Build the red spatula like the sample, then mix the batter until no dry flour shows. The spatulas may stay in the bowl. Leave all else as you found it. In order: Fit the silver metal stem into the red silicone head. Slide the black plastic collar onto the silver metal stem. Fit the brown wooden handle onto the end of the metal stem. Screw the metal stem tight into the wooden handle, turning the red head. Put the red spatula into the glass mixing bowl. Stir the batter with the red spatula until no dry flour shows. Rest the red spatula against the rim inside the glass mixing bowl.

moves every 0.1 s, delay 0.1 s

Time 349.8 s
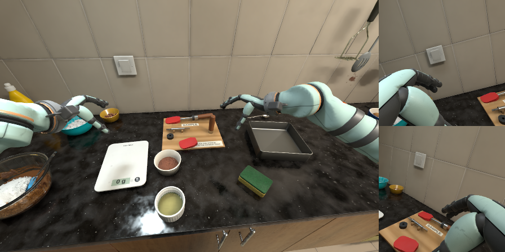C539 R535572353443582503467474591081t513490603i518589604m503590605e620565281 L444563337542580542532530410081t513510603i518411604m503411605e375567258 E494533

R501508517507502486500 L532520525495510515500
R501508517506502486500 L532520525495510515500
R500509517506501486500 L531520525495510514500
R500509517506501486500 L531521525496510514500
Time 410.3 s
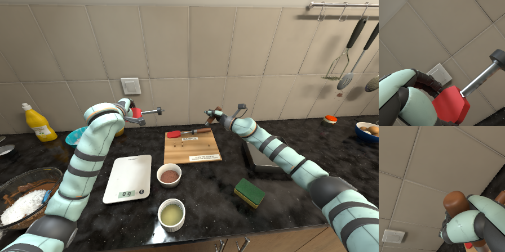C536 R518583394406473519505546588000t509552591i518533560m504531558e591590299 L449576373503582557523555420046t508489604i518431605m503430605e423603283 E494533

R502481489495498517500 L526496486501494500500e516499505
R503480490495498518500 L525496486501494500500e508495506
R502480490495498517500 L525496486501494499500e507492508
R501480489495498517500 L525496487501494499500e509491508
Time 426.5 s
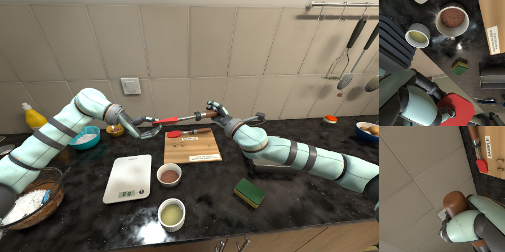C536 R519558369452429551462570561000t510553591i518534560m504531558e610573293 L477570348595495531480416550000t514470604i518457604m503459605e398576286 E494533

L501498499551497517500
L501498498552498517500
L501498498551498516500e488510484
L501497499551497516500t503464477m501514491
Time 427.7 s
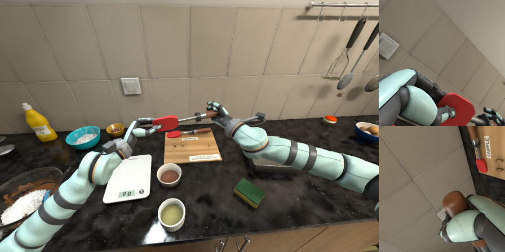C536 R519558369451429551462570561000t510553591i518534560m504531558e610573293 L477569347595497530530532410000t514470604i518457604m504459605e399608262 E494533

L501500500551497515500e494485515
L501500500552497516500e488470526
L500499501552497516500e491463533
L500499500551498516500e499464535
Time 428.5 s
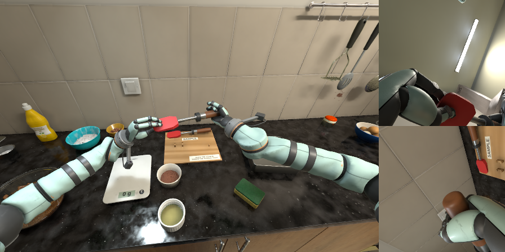C536 R519558369451429551463570561000t510553591i518534560m504531558e609573293 L477570347595495531492591540000t514470604i518457604m504459605e399589280 E494533

L501498499551498517500e507462522
L501498500552497518500e504460517
L500497500551497517500
L500497499543498514500
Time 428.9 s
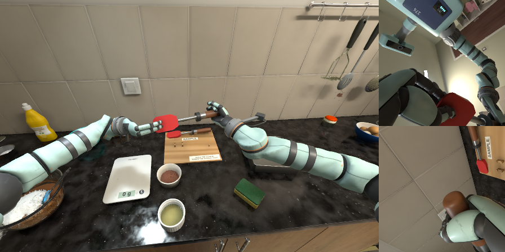C536 R519558369451429551463570561000t510553591i518534560m504531558e609573293 L477570347595495531472532591000t514470604i518457604m504459605e401573289 E494533

L500498499533498512500
L500497500519499507500
L501497500507500503500
L501498500
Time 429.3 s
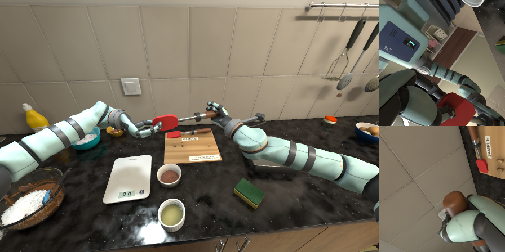C536 R519558369452429551462570561000t510553591i518534560m504531558e609573293 L477570348595495530469488594000t514470604i518457604m504459605e399566290 E494533

hold
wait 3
Lt501470484i498520489m501512493
Lt500488496i499508497m500505498
Lt500501500i500499500m501500500
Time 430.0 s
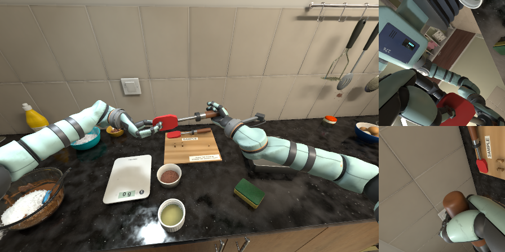C536 R519558369452429551462570561000t510553591i518534560m504531558e609573293 L477570347595496530469487594000t514470604i518457605m503459605e399565290 E494533

Lt500501500m500499500
Lt500501499i500498499m500498499
Lt500501499i500498499m500498499
Lt500504500i500495500m500494500
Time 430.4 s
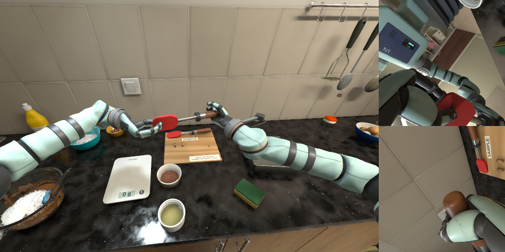C536 R519558369452429551462570561000t510553591i518534560m504531558e609573293 L477570348595496530469487594004t514473604i518455604m503456605e399565290 E494533

Lt499508501i500490501m500487500
Lt499505501i500489501m500486500
Lt499501500i500491500m500492500
Lt499498500i500497500m500499500
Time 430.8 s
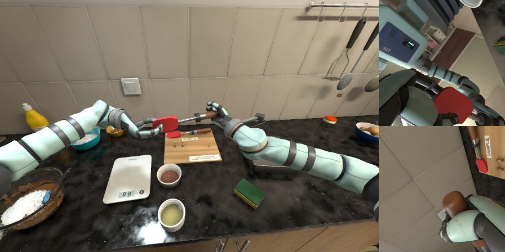C536 R519558369452429551462570561000t510553591i518534560m504531558e609573293 L477570348595496531469488594022t513478604i518444605m504444605e399565290 E494533

Li500501500
Li500503500
hold
hold
L494499496
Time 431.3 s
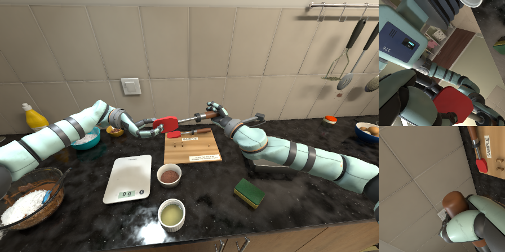C536 R519558369452429551462570561000t510553591i518534560m504531558e609573293 L477570348595496531469488594019t513476604i518445605m504445605e399565290 E494533

L487499494
L481499492
L478500491499500499500
L485499494491500496500
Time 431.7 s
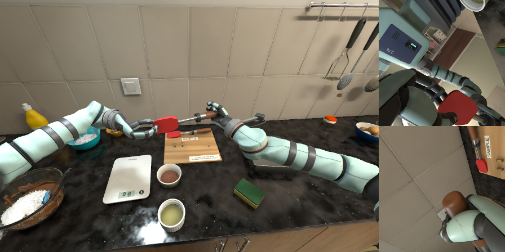C536 R519558369452429551462570561000t510553591i518534560m504531558e609573293 L472570346595496531469488594019t512476604i518445605m503445605e396565287 E494533

L495499497480501493500e503505502
L500499499467502489500e506511503
L502498499457502486500
L501498499452502484500
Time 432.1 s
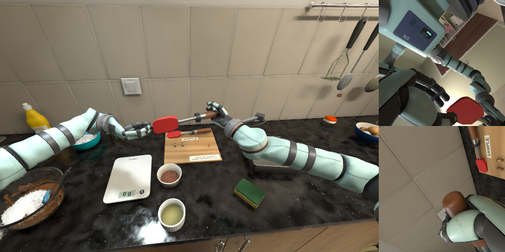C536 R519558369452429551462570561000t510553591i518534560m504531558e610573293 L468570345595495531470520593019t512476604i518445605m503445605e395568286 E494533

L500498498451503484500
L500499497451503483500
L500499498451502483500
L500498498451502484500
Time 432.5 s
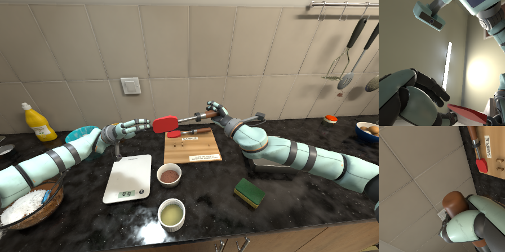C536 R519558369452429551462570561000t510553591i518534560m504531558e610573293 L468570345595496531487584553019t512476604i518445605m503445605e393577281 E494533

L500499498451502484500
L500499499451502484500
L500498499451502484500e486503480
L499498499451502483500
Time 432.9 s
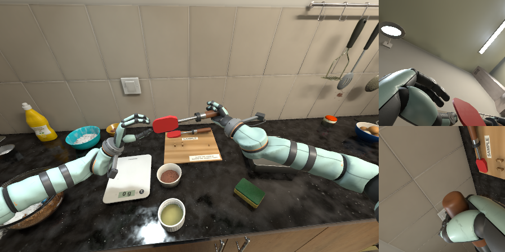C536 R519558369452429551462570561000t510553591i518534560m504531558e610573293 L468570345595496531511597480019t512476604i518445605m503445605e386581272 E494533

L499499499452501484500e489505481
L500500499454501485500e490500486
L502499498457503486500e489479496
L502498498456503485500
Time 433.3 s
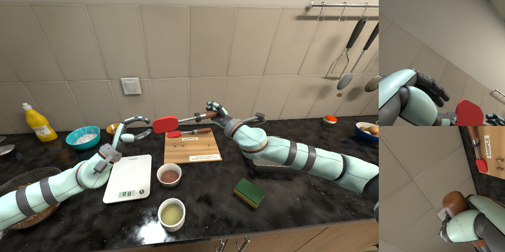C536 R519558369452429551462570561000t510553591i518534560m504531558e609573294 L468570345595495532529553421019t512476604i518445605m503445605e381582264 E494533

L500499499452502485500
L499500500450502485500
L499500500450502485500
L500499499453502486500
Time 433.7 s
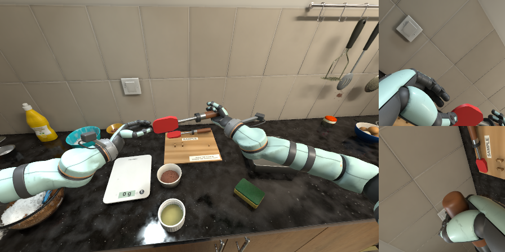C536 R519558369452429551462570561000t510553591i518534560m504531558e609573293 L469570345595495530529481406019t512476604i518445605m503445605e377559266 E494533

L500499499459502488500
L500499499462502489500
L501497499464501489500
L500496500466500490500e546428509
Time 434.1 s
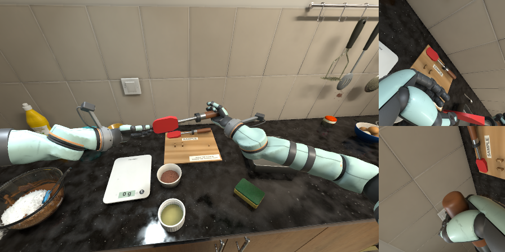C536 R519558369452429551462570561000t510553591i518534560m504531558e609573293 L469571345595495530515423438019t512476604i518445605m503445605e382530269 E494533

L499496500465501490500e544449510
L499498499459502488500e537471514
L499499499453503486500e524494518
L500500498451503485500e510515522
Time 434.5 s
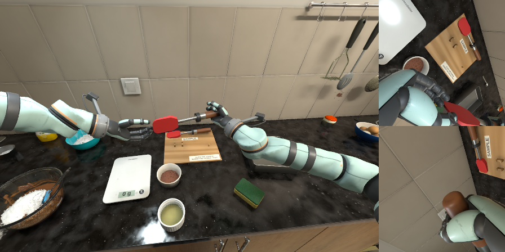C536 R519558369452429551462570561000t510553591i518534560m504531558e609573293 L468570345595494531497401489019t512476604i518445605m503445605e398508273 E494533

L499500498451503485500e501530524
L499499498450503484500e496541524
L499499497450503484500
L500499497451502483500
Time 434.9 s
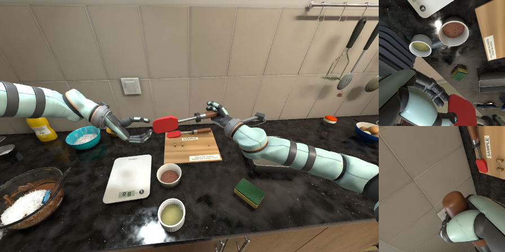C536 R519558369452429551462570561000t510553591i518534560m504531558e609573293 L468570345595496531477424560019t512476604i518445605m503445605e400518282 E494533

L502498498451502483500
L501498498451502483500
L500498498451502482500e509533515
L500498498451502482500
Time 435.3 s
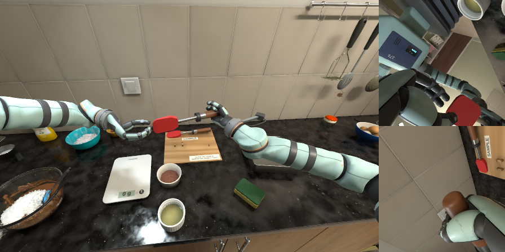C536 R519558369452429551462570561000t510553591i518534560m504531558e609573293 L468570345595497531469493595019t512476604i518445605m503445605e404533291 E494533

L500498498451501483500
L500498498451501483500
L500499498451501482500e495516499
L500499498451502482500e491513496
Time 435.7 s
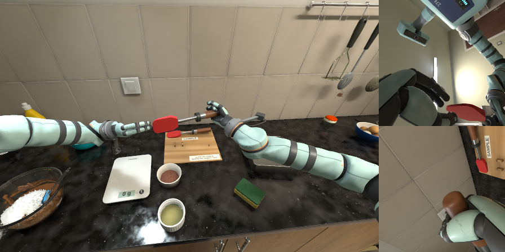C536 R519558369452429551462570561000t510553591i518534560m504531558e610573293 L468570345595497531479567571019t512476604i518445605m503445605e405542293 E494533

L500498498451502483500e491507496
L500499499451502484500e489500493
L500498499451502484500e486496490
L500499498452502484500e486492489
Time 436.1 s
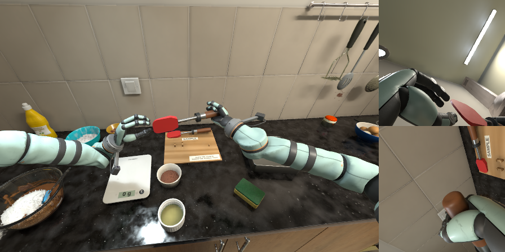C536 R519558369452429551462570561000t510553591i518534560m504531558e609573293 L468570345595496531503600505019t512476604i518445605m503445605e400544291 E494533

L499499498452502484500e485488487
Re499500501 L499499499451502484500e486485486
L500498499451502484500e488481485
L500498499451502484500e488479483
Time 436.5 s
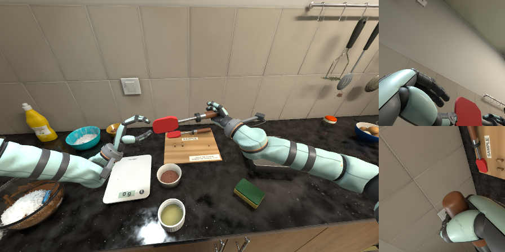C536 R519558369452429551462570561000t510553591i518534560m504531558e609573293 L468570345595496531525572435019t512476604i518445605m503445605e394539285 E494533

L500498499453502485500
L500498499462502488500e495477486
L500499499472501491500e492488487
L499499499485500495500
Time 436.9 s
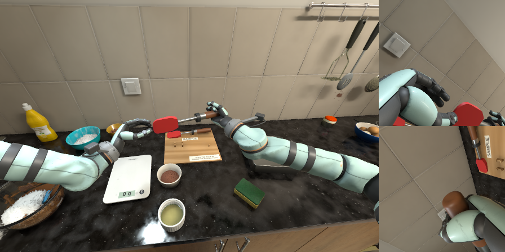C536 R519558369452429551462570561000t510553591i518534560m504531558e609573293 L468570345595495531531515406019t512476604i518445605m503445605e390529278 E494533

hold
hold
L500498499
hold
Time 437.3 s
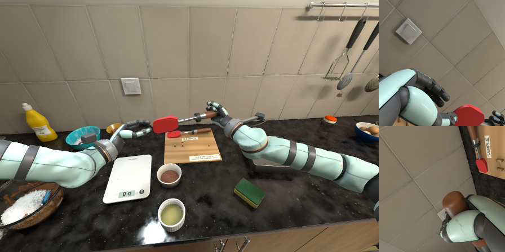C536 R519558369452429551462570561000t510553591i518534560m504531558e609573293 L468570345595495531531494405019t512476604i518445605m503445605e388528276 E494533

L505498500
L514498503
L520498505
L520497505
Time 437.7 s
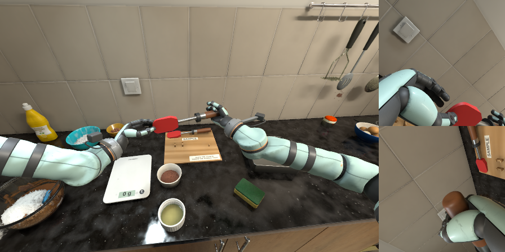C536 R519558369452429551462570561000t510553591i518534560m504531558e610573294 L472570346595495531531495405019t512476604i518445605m503445605e390528279 E494533

L514497504
L506498501
hold
hold
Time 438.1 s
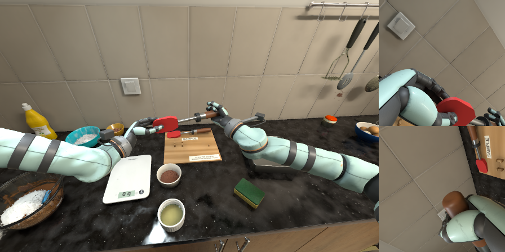C536 R519558369452429551462570561000t510553591i518534560m504531558e609573293 L477570348595495532531495405019t512476604i518445605m503445605e394528282 E494533

hold
Lm500501500
Lt500496500i500504500m500504500
hold
Lm500504500
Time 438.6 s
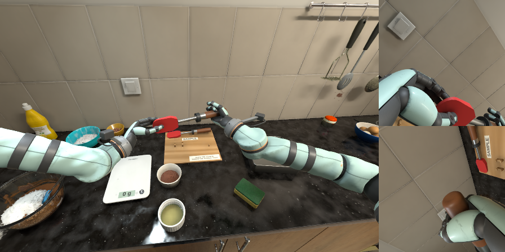C536 R519558369452429551462570561000t510553591i518534560m504531558e609573293 L477570348595495532531495405017t512476604i518446605m503446605e395528283 E494533

Lt500496500i500504500m500504500
Lt500496500i500504500m500504500
Lt500501500i500504500m500504500
Li500504500m500504500
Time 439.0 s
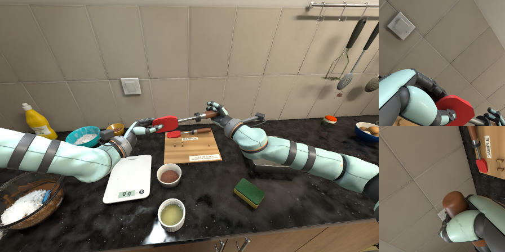C536 R519558369452429551462570561000t510553591i518534560m504531558e609573293 L477570348595495531531495405008t513472604i518451605m504451605e395528282 E494533

Li500504500m500504500
Li500504500m500504500
Lt500496499i500504500m500501500
Lt502479493i499511495m500505497
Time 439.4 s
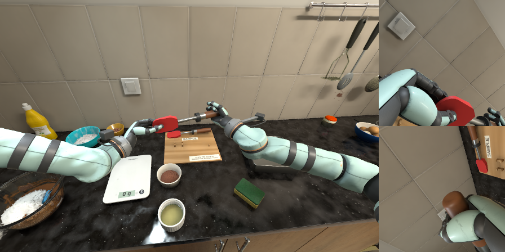C536 R519558369452429551462570561000t510553591i518534560m504531558e609573293 L477570348595495532531495405006t513474604i518455605m503455605e395528282 E494533

Lt505466483i498519488m501510494
Lt506462477i498524484m501513492
Li498523484
Lt506463477i498525484m499514491
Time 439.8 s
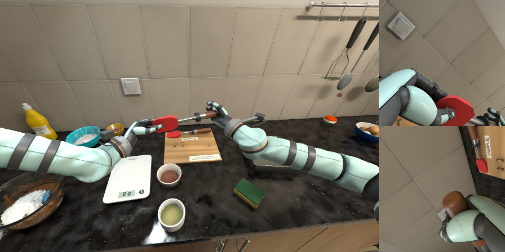C536 R519558369452429551462570561000t510553591i518534560m504531558e609573293 L477570348595495532531495405000t513470604i518457604m505456605e395528283 E494533

Lm501514492
R500498498500499500500
hold
R500498499
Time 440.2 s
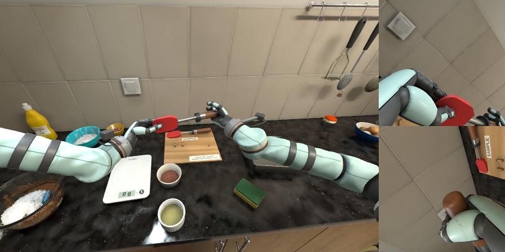C536 R519558369451429551462570561000t510553591i518534560m504531558e609573293 L477570348595495532531495405000t513469604i517457604m503457604e395528283 E494533

hold
L500499498508500503500
L500499499519500507500
L500498499532499510500e503524511
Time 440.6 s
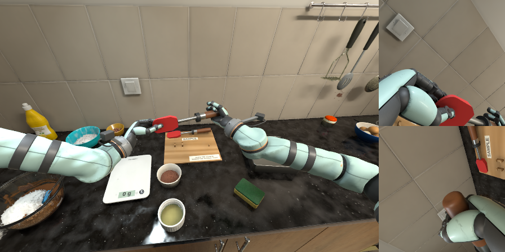C536 R519558369451429551462570561000t510553591i518534560m504531558e609573293 L477570348595496531531500405000t513470604i517457604m502457604e395529283 E494533

L500498499544498513500
L500499499548498515500
L500500499549498516500e505534510
L500499499550498516500
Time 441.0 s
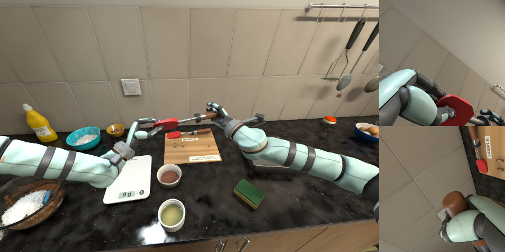C536 R519559369451429551462570561000t510553591i518534560m504531558e609574293 L477570348595496531527559424000t513470604i517457604m502457604e395542287 E494533

L500499499550498515500e508527508
L500498498550498515500
L500498498550497516500t504463477i498525484m502512493e512514508
L500499499550497516500
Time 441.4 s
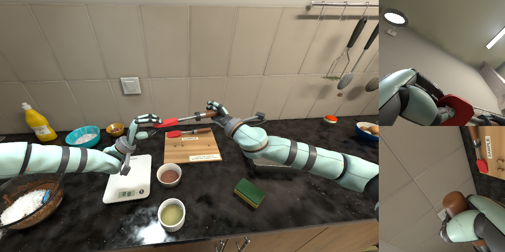C536 R519558369451429551463570561000t510553591i518534560m504531558e610573293 L477569348595495531509599488000t514470604i517457604m502458604e398553290 E494533

L500498499549498516500
L500499499549498516500
L500498500549497516500e510494507
L500498500550497516500
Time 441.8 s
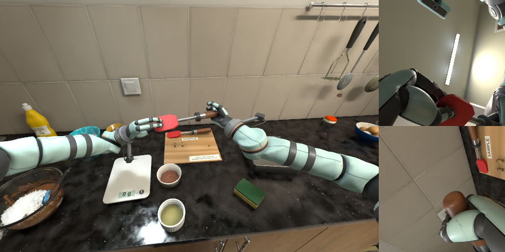C536 R519558369452429551462570561000t510553591i518534560m504531558e609573293 L477570348595495531485579559000t513469604i518457605m504457604e402556293 E494533

L500498499550498517500
L500497499550498517500e500478499
L500497499550497516500
L500497498549497516500
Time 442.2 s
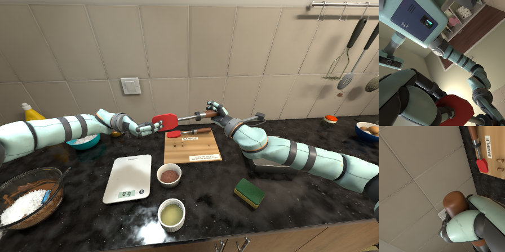C536 R519558369452429551462569561000t510553591i518534560m504531558e609573293 L477570348595495531470512595000t513469604i518457605m504457605e403548293 E494533

L500497498549498517500e488472488
L500497499549498517500
L500497499548497516500e487475484
L500498499548497516500
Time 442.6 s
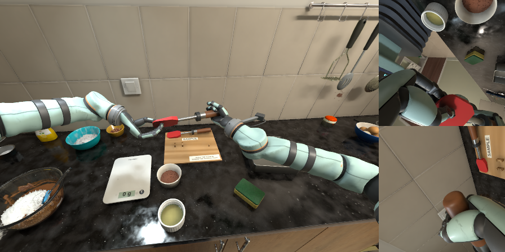C536 R519558369452429551462569561000t510553591i518534560m504531558e609573293 L478570348595495531474436573000t513469604i518457605m504457605e397537287 E494533

L500498499549497516500
L500498500549497516500
L500498500549497517500
L500498500549497516500
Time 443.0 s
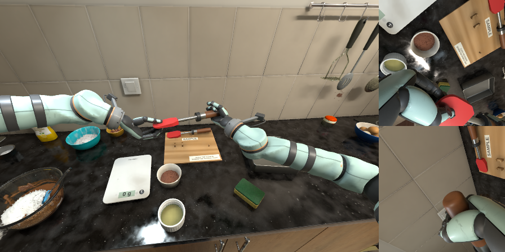C536 R519558369452429551462569561000t510553591i518534560m504531558e609573293 L477570348595495531493401507000t513469604i518457605m504457605e391529279 E494533

L502498499548498515500
L502497498548498515500e537455505
L501496499549498516500e530478511
L500498501550496516500e508512516
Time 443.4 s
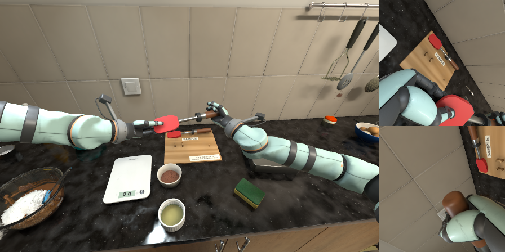C536 R519558369451429551462570561000t510553591i518534560m504531558e610573293 L478570347595495530515423438000t513469604i518457605m504457605e398513277 E494533

L499500501550496516500e492537518
L497500501549496516500
L497500501549497515500
L500500500549497515500t503464477m501513491
